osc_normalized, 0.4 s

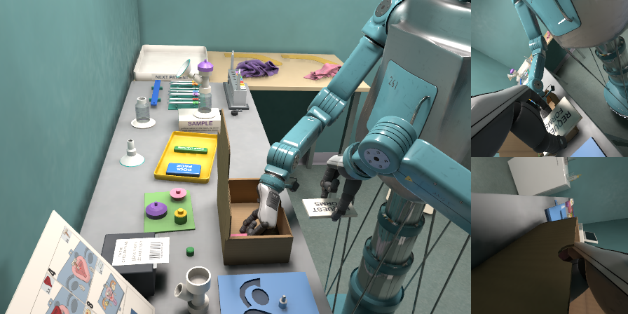R 486 73 18, 57 -4 -82, 8 100 1, 29, tips 15 15 124, 15 75 126, 6 43 74. L 352 199 213, 17 -1 -99, 7 100 0, 34, tips 15 -12 125, 16 -79 126, 6 -44 66. Base. Camera 681 766 684, -19 -84 -52, -98 18 6

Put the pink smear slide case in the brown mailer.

[-0.014, 0.003, 0.191, 0.000, 0.000, 0.000, 0.46, 0.000, 0.024, 0.000, 0.000, 0.000, 0.000, 0.000, 0.000, 0.000, 0.000, 0.000, 0.000, 0.000, 0.000, 0.000, 0.60, 0.000, 0.000, 0.000, 0.000, 0.000, 0.000, 0.000, 0.000, 0.000, 0.000, 0.000, 0.000]
